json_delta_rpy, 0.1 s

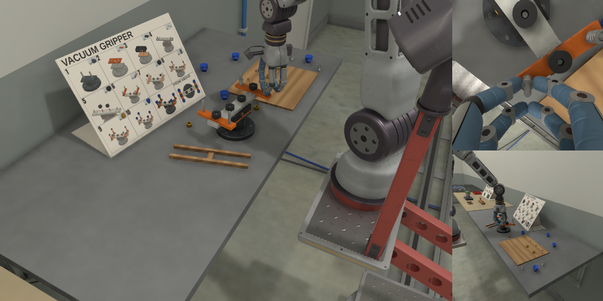R 637 -170 120, 0 0 -100, 71 -70 0, 10, tips 19 -13 147, 18 14 146, -18 7 146, -18 -6 146. Base. Camera 270 809 750, 36 -67 -65, -88 -47 0

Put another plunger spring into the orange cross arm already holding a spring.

{"arm": {"position": {"x": -0.1, "y": 0.1, "z": 1.0}, "rotation": {"roll": 0.0, "pitch": 0.0, "yaw": -0.4}, "grip": 0.09}}
